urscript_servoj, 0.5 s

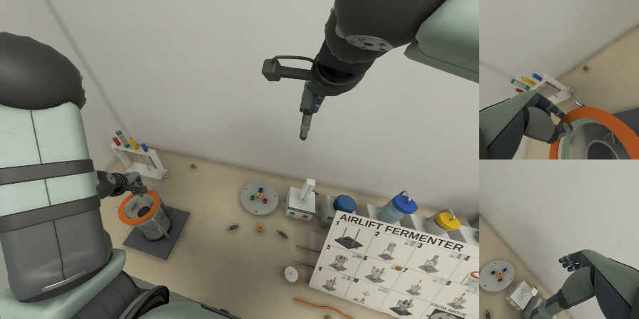R joints 158 8 68 88 74 -31 -12, 457 -22 512, 0 0 -100, 100 0 0, 81, tips 13 -10 103, 18 89 104, 3 90 105, -11 90 102. L joints 144 12 -54 134 -34 21 -18, 354 449 197, 0 -2 -100, -87 -49 1, 4, tips 13 -27 105, 13 -49 105, 5 -38 53, -8 -36 47. Torso joints 744. Base. Camera 131 24 717, 66 19 -73, 28 -96 0
servoj([2.7594, 0.1364, 1.1900, 1.5326, 1.2940, -0.5480, -0.2025]) # right
rq_move(0) # right
set_thumb([0.013, -0.010, 0.103]) # right
set_index([0.018, 0.089, 0.104]) # right
set_middle([0.003, 0.090, 0.105]) # right
set_ring([-0.011, 0.090, 0.102]) # right
servoj([2.5173, 0.2136, -0.9494, 2.3453, -0.5960, 0.3736, -0.3099]) # left
rq_move(243) # left
set_thumb([0.013, -0.027, 0.105]) # left
set_index([0.013, -0.049, 0.105]) # left
set_middle([0.005, -0.038, 0.053]) # left
set_ring([-0.008, -0.036, 0.047]) # left
set_torso([0.744])
set_base([0.000, 0.000, 0.0000])

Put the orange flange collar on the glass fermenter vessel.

servoj([2.5030, 0.2270, -0.9415, 2.3402, -0.5957, 0.3874, -0.3129]) # left
rq_move(255) # left
set_thumb([0.016, -0.055, 0.091]) # left
set_index([0.019, -0.022, 0.092]) # left
